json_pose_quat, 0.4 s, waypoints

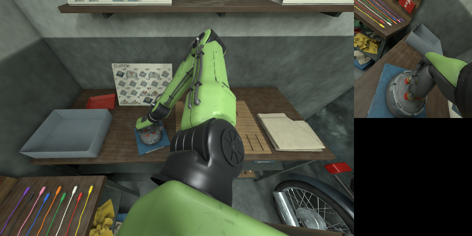R 382 -315 96, 3 -4 -100, 91 42 1, 0, tips 17 35 106, 19 56 108, 7 45 63, -10 43 55. Base. Head -66 52. Camera 81 -69 679, 25 -56 -79, -91 -41 0
{"arm": {"position": [0.382, -0.315, 0.096], "rotation": [0.023, 0.539, 0.842, -0.009], "gripper": 0.000, "thumb": [0.017, 0.035, 0.106], "index": [0.019, 0.056, 0.108], "middle": [0.007, 0.045, 0.063], "ring": [-0.010, 0.043, 0.055]}, "base": [0.000, 0.000, 0.000], "head": [-1.153, 0.909]}

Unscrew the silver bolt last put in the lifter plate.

{"arm": {"position": [0.381, -0.316, 0.096], "gripper": 0.006, "thumb": [0.017, 0.031, 0.106], "index": [0.018, 0.062, 0.108], "middle": [0.007, 0.044, 0.068], "ring": [-0.010, 0.041, 0.060]}}
